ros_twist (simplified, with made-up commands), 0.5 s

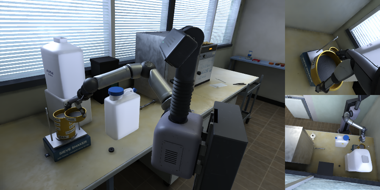R 580 -80 278, 3 0 -100, 100 -3 3, 81, tips 13 -16 100, 18 96 100, 3 95 103, -11 93 101. Base. Camera -11 565 769, 30 -86 -41, -93 -35 5

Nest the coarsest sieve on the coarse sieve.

twist: {linear: {x: 0.171, y: -0.047, z: -0.009}, angular: {x: 0.00, y: -0.01, z: 0.19}}
gripper: {position: 0.081}
thumb: {thumb_x: -0.001, thumb_y: -0.002, thumb_z: 0.000}
index: {index_x: 0.000, index_y: 0.000, index_z: 0.000}
middle: {middle_x: 0.000, middle_y: 0.000, middle_z: 0.000}
ring: {ring_x: 0.000, ring_y: -0.004, ring_z: 0.002}
cmd_vel: {linear: {x: 0.000, y: 0.000}, angular: {z: 0.000}}
